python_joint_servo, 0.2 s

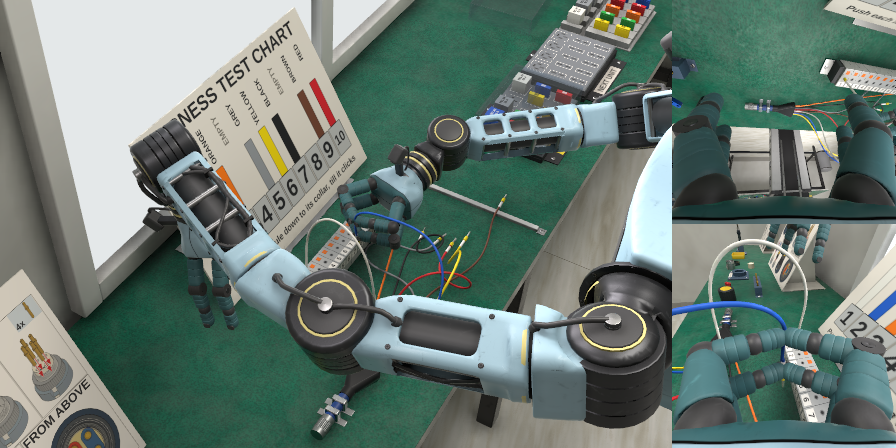R joints 32 40 -51 92 124 -39 6, 505 -17 119, 22 95 -22, 98 -22 5, 0, tips 19 -5 108, 19 6 109, -19 4 108, -19 -6 108. L joints 79 20 -65 45 82 -111 127, 561 182 172, -30 -14 -94, 21 -97 8, 112, tips 19 66 131, 19 -66 131, -19 -66 131, -19 66 131. Torso joints 652. Base. Camera 16 854 1121, 36 -61 -70, -85 -52 1
right.servo_j([0.559, 0.703, -0.895, 1.607, 2.164, -0.681, 0.113])
right.gripper.move(0.000)
right.move_thumb(0.019, -0.005, 0.108)
right.move_index(0.019, 0.006, 0.109)
right.move_middle(-0.019, 0.004, 0.108)
right.move_ring(-0.019, -0.006, 0.108)
left.servo_j([1.380, 0.340, -1.126, 0.794, 1.438, -1.929, 2.218])
left.gripper.move(0.112)
left.move_thumb(0.019, 0.066, 0.131)
left.move_index(0.019, -0.066, 0.131)
left.move_middle(-0.019, -0.066, 0.131)
left.move_ring(-0.019, 0.066, 0.131)
torso.move(0.652)
base.move(0.000, 0.000, 0.000)

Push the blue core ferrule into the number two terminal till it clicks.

right.servo_j([0.497, 0.461, -0.781, 1.352, 2.281, -0.735, -0.125])
right.move_thumb(0.019, 0.004, 0.101)
right.move_index(0.019, -0.008, 0.097)
right.move_middle(-0.019, -0.008, 0.097)
right.move_ring(-0.019, 0.007, 0.097)
left.servo_j([1.380, 0.340, -1.126, 0.793, 1.439, -1.930, 2.218])
